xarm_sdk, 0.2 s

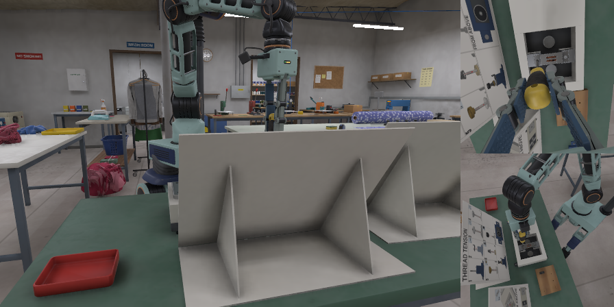R 517 -76 246, 0 -1 -100, -93 36 0, 31. Base. Camera 960 -654 318, -71 68 -20, 69 72 0
arm.set_servo_cartesian([517.1, -76.4, 245.5, -180.0, -0.3, -111.2])
arm.set_gripper_position(189)
base.move(0.0, 0.0, 0.0)

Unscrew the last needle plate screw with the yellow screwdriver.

arm.set_servo_cartesian([517.2, -76.4, 243.5, -180.2, -0.2, -81.1])
arm.set_gripper_position(1)
base.move(-0.1, 0.0, 0.0)
